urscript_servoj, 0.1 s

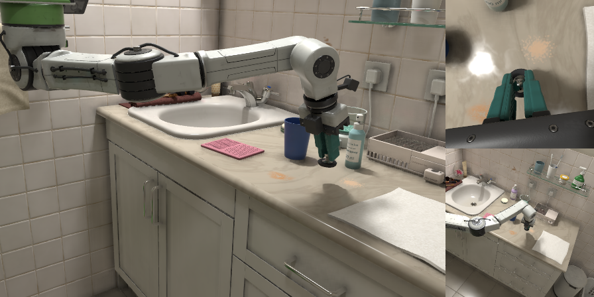R joints 79 92 -80 58 97 -79 154, 788 -566 907, 39 3 -92, 7 -100 0, 16. Torso joints 250. Camera 41 -1123 1204, 59 74 -31, 79 -61 4
servoj([1.3852, 1.6132, -1.4010, 1.0083, 1.6871, -1.3759, 2.6929])
rq_move(211)
set_torso([0.250])

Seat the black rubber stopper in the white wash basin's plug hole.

servoj([1.4166, 1.6274, -1.3887, 1.0883, 1.6917, -1.3904, 2.7388])
rq_move(255)
